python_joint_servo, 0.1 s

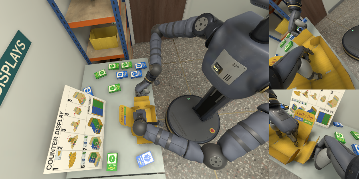R joints 36 58 -66 125 16 -59 97, 475 -161 39, 13 40 -91, 97 -25 3, 0, tips 21 43 81, 18 45 124, 6 43 75, -10 40 66, -22 39 59. L joints 60 11 -70 66 89 -73 -65, 527 -35 17, 2 4 -100, 33 94 4, 53, tips 15 -1 125, 15 -96 125, 6 -43 75, -10 -40 66, -21 -39 59. Torso joints 687. Base. Camera 590 194 829, -11 -49 -87, -91 39 -11
right.servo_j([0.631, 1.004, -1.154, 2.187, 0.285, -1.037, 1.695])
right.gripper.move(0.000)
right.move_thumb(0.021, 0.043, 0.081)
right.move_index(0.018, 0.045, 0.124)
right.move_middle(0.006, 0.043, 0.075)
right.move_ring(-0.010, 0.040, 0.066)
right.move_little(-0.022, 0.039, 0.059)
left.servo_j([1.049, 0.201, -1.214, 1.145, 1.550, -1.277, -1.142])
left.gripper.move(0.053)
left.move_thumb(0.015, -0.001, 0.125)
left.move_index(0.015, -0.096, 0.125)
left.move_middle(0.006, -0.043, 0.075)
left.move_ring(-0.010, -0.040, 0.066)
left.move_little(-0.021, -0.039, 0.059)
torso.move(0.687)
base.move(0.000, 0.000, 0.000)

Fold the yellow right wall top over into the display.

right.servo_j([0.571, 1.113, -1.135, 2.177, 0.286, -0.866, 1.717])
right.move_thumb(0.021, 0.044, 0.081)
right.move_index(0.017, 0.050, 0.125)
right.move_ring(-0.010, 0.040, 0.067)
left.servo_j([1.049, 0.196, -1.225, 1.140, 1.538, -1.277, -1.135])
left.gripper.move(0.054)
left.move_index(0.016, -0.096, 0.125)
left.move_middle(0.006, -0.044, 0.074)
